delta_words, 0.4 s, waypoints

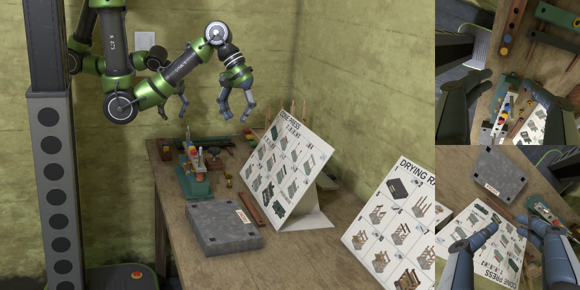R 71 367 1207, 0 100 0, -86 0 51, 29, tips 0 -24 146, 12 23 146, -12 23 146. L -153 502 1620, -1 100 -1, 89 2 45, 51, tips 0 35 145, 12 -33 147, -12 -33 147. Base. Camera 700, 2 36 93, 100 -5 0

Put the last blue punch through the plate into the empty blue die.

R near 1 open 1t500501500i500499500m500499499 L left 36 down 89 away 58 tipaway 1 cw 2 tipright 1 open 1t500500500i500499500m500500500 B500500500
